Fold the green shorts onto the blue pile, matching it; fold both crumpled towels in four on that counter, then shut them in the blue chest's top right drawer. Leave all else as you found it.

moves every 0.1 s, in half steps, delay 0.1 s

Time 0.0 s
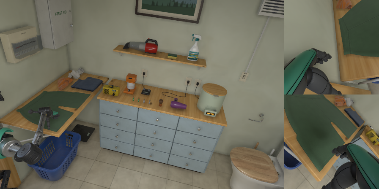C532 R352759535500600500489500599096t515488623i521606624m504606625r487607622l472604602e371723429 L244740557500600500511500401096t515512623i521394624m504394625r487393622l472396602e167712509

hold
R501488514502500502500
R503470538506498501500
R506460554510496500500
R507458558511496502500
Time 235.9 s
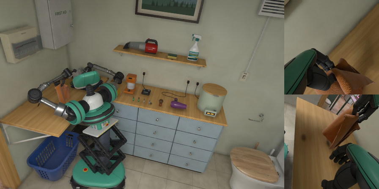C532 R376749671500600500426500432056t515511624i521582625m504582625r487583621l472585610e463737713 L336733635488599507588514454005t518459622i521438626m504440626r487446622l472445609e324708547

hold
hold
hold
hold
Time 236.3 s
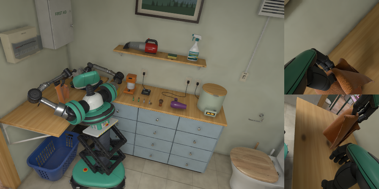C532 R376749671500600500426500432056t515511624i521582625m504582625r487583621l472585610e463737713 L336733635488599507588514454005t518459622i521438626m504440626r487446622l472445609e324708547

hold
hold
hold
hold
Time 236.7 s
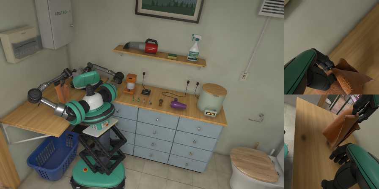C532 R376749671500600500426500432056t515511624i521582625m504582625r487583621l472585610e463737713 L336733635488599507588514454005t518459622i521438626m504440626r487446622l472445609e324708547

hold
hold
hold
R499488523498510502500 L520500516
R498478546497520505500 L540500532e517472539
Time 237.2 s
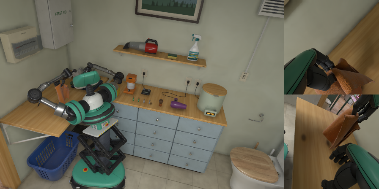C532 R376749671500600500426500433056t515512624i521582625m504582625r487583621l472585610e464737713 L337733635488599507588514454005t518459622i521438626m504440626r487446622l472445609e324707549

R500476555497524507500 L546500541500498500500e528460541
R500474553497524507500 L544500539500498498500e526468543
R496476552497524507500 L543502535e521480547
R491476551499524506500 L539500534
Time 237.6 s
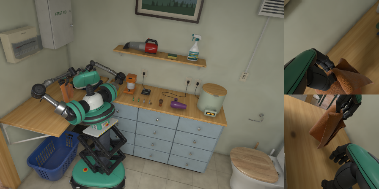C532 R375743685494600498414494449056t515511624i521582625m504582625r487583621l472585610e469737712 L348733645489599506588513455005t518459622i521438626m504440626r487446622l472445609e329700559

R491478551499526506500 L536502533500498500500
R492480553497524507500 L538502532500498498500
R492482553497524507500 L538502532
R491482551497524507500 L536504533500498498500e530480534
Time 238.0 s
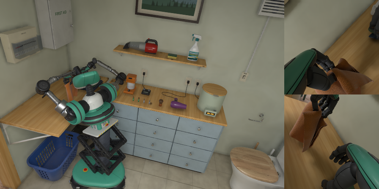C532 R373738696489599498406489466056t515511624i521582625m504582625r487583621l472585610e471737711 L356734652489599505589512456005t518459622i521438626m504440626r487446622l472445609e334698569

R489484550497524507500 L534504531e539470528
R489486550499524506500 L536504531e536480531
R489490552499524506500 L536506531500498498500e529492536
R485492553497524507500 L532508532
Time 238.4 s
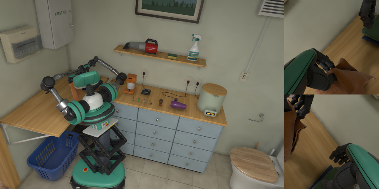C532 R370735708484599498402484484056t515511624i521582625m504582625r487583621l472585610e471738711 L364735659490599504590511457005t518459622i521438626m504440626r487446622l472445609e342694576

R485492553499524506500 L527508529
R485494551502524508500 L524510523500498498500
R481494552502524508500 L519510518
R480494554502524508500 L514510515502498498500
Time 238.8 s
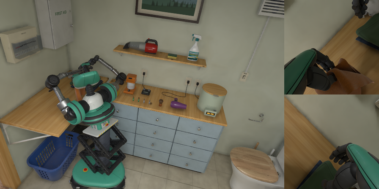C532 R367734718480598501402480500056t515511624i521582625m504582625r487583621l472585610e470738711 L368737664491600504590509458005t518459622i521438626m504440626r487446622l472445609e346695583

R478494554504522509500 L505512511501500496500
R478496554504522507500 L497516507499500496500
R478496554502524508500 L491520506497500497500
R475496553502524508500 L489522507497500497500
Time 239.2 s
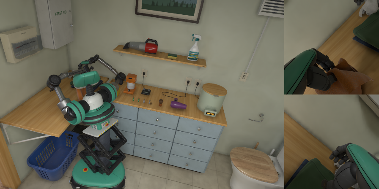C532 R362733731475597506405474517056t515511624i521582625m504582625r487583621l472585610e467738712 L369740667494600503591507459005t518459622i521438626m504440626r487446622l472445609e345697585

R475496553502524510500 L489524507499500496500
R473496551504524509500e484496504 L485524507499500494500
R472496547504524507500e482492504 L481524508496500493500
R473496543504524507500 L477522509496500491500
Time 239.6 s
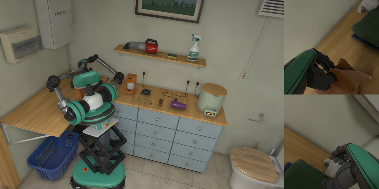C532 R355732744470595513412467535056t515511624i521582625m504582625r487583621l472585610e463737713 L366746669498600501591502459005t518459623i521438626m504440626r487446622l472445609e343699586

R473500541502524508500 L474524510495500489500
R472500539502522508500 L470524513495500489500t501475488
R473502535504518507500 L466526514495500489500e486518501
R473504533503514505500 L466526514495500489500
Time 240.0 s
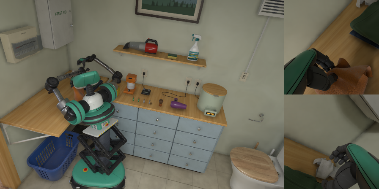C532 R350732752468593519420463547056t515511624i521582625m504582625r487583621l472585610e457736714 L360751671506600497591494459005t518459623i522438626m504440626r487446622l472445609e339704586

R474508531503512503500 L466526514496500491500r500501500
R472510529505512503500 L466528514496500493500
R471514527505512505500 L466530514498500492500
R473518525503512505500 L466532514498500490500e482532504
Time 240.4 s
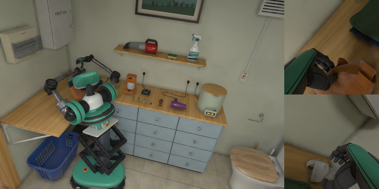C532 R343735760467591525427459554056t515511624i521582625m504582625r487583621l472585610e451737715 L352759674514599494590485459006t518460623i522439626m504440626r487447622l472445609e336709587

R472518523503512503500 L465532516496500491500e486536511
R474518520503510503500 L467530516496500493500e490530509
R482512512503506503500 L481518508e494514501
L494506501
